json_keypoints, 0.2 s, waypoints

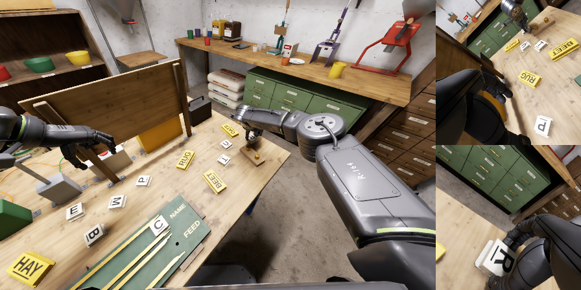R 681 -195 20, 0 0 -100, 56 -83 0, 44, tips 13 11 104, 20 68 105, 5 68 105, -8 34 55, -18 33 50. L 381 303 241, 1 0 -100, -77 64 0, 56, tips 13 -5 105, 20 -73 105, 5 -74 105, -8 -34 55, -18 -33 50. Base. Camera 134 -1 538, 69 -2 -72, -3 -100 0
{"right": {"points": [681.3, -194.6, 140.5, 663.0, -168.4, 20.4, 698.8, -221.6, 20.5], "thumb": [12.8, 11.3, 104.2], "index": [19.8, 67.7, 105.3], "middle": [5.1, 68.3, 105.4], "ring": [-8.0, 33.7, 55.2], "little": [-18.0, 33.1, 50.2]}, "left": {"points": [379.9, 302.2, 361.3, 351.6, 326.9, 241.2, 409.8, 278.1, 241.4], "thumb": [12.5, -5.0, 104.6], "index": [19.6, -73.4, 105.4], "middle": [5.2, -73.7, 105.1], "ring": [-8.5, -33.6, 55.2], "little": [-17.6, -33.1, 49.8]}, "base": [0.0, 0.0, 0.000]}

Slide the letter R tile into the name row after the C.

{"right": {"points": [681.4, -194.5, 138.3, 664.3, -170.0, 18.2, 697.9, -220.0, 18.3], "thumb": [12.8, 10.9, 104.2], "index": [19.9, 65.7, 105.3], "middle": [5.0, 65.9, 105.4], "ring": [-8.1, 34.2, 54.5], "little": [-17.8, 32.8, 49.6]}, "left": {"points": [380.2, 302.5, 361.1, 351.8, 327.2, 241.0, 410.1, 278.3, 241.2], "thumb": [12.6, -4.4, 104.7], "index": [19.6, -73.6, 105.4], "middle": [5.1, -74.6, 105.1], "ring": [-8.6, -33.8, 54.4], "little": [-17.9, -33.1, 49.6]}, "base": [0.0, -0.2, 0.000]}
